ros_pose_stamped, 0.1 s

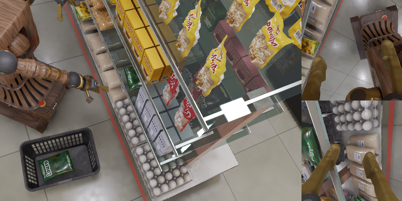R 599 -31 659, 51 39 -76, -76 -20 -62, 43. L 289 208 839, 0 0 -100, 0 -100 0, 100. Camera 859 -657 2030, 0 44 -90, 92 35 17
right_pose: {position: {x: 0.5986, y: -0.0310, z: 0.6591}, orientation: {x: -0.768, y: 0.540, z: -0.103, w: 0.329}}
right_gripper: {position: 0.0433}
left_pose: {position: {x: 0.2893, y: 0.2077, z: 0.8388}, orientation: {x: -1.000, y: 0.001, z: 0.002, w: 0.000}}
left_gripper: {position: 0.1000}

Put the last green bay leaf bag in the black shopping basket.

right_pose: {position: {x: 0.6231, y: 0.0172, z: 0.7044}, orientation: {x: -0.804, y: 0.453, z: -0.126, w: 0.363}}
left_pose: {position: {x: 0.2893, y: 0.2077, z: 0.8391}, orientation: {x: -1.000, y: 0.001, z: 0.001, w: 0.000}}
